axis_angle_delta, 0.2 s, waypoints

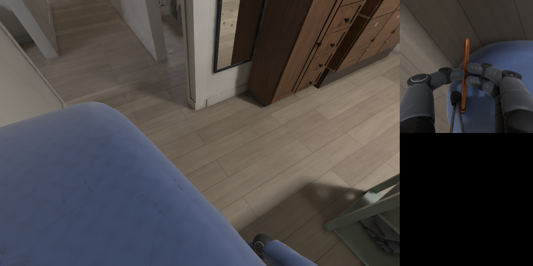R 283 43 208, 0 1 -100, -58 -81 -1, 4, tips 0 -16 160, 15 10 161, -15 10 160. Base. Head 62 52. Camera 90 64 1366, 29 54 -79, 88 -47 0

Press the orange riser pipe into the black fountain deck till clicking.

position: 0.0 0.0 0.9; gripper: 0.0; thumb: 0.0 1.8 -1.3; index: 0.0 -1.7 -0.9; middle: 0.0 -1.3 -0.9
base: 0.0 0.0 0.0
head: -0.1 0.0
